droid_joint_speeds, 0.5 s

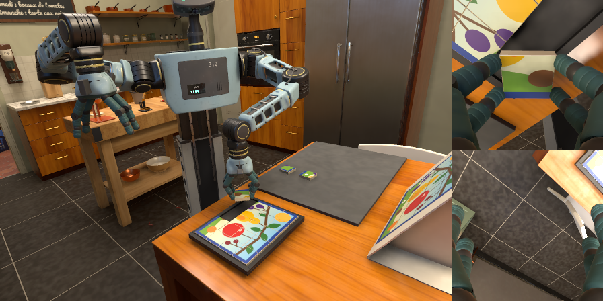R joints 125 69 -109 98 -75 102 144, 451 -362 366, 0 0 -100, 43 91 0, 112, tips 19 -66 131, 19 66 131, -19 66 131, -19 -66 131. L joints 78 12 -104 86 -101 73 -35, 429 -9 71, -1 1 -100, -38 -92 -1, 45, tips 19 31 130, 19 -30 131, -19 -30 131, -19 31 131. Torso joints 743. Base. Camera 1146 -302 526, -88 31 -36, 36 93 -9

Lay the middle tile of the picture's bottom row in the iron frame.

[0.00, 0.00, 0.00, 0.00, 0.00, 0.00, 0.01, 0.00, 0.000, 0.000, 0.000, 0.000, 0.000, 0.000, 0.000, 0.000, 0.000, 0.000, 0.000, 0.000, -0.11, -0.34, 0.09, -0.55, 0.00, 0.03, 1.00, 0.73, 0.000, 0.000, 0.000, 0.000, 0.000, 0.000, 0.000, 0.000, 0.000, 0.000, 0.000, 0.000, 0.000, 0.000, 0.000, 0.000]
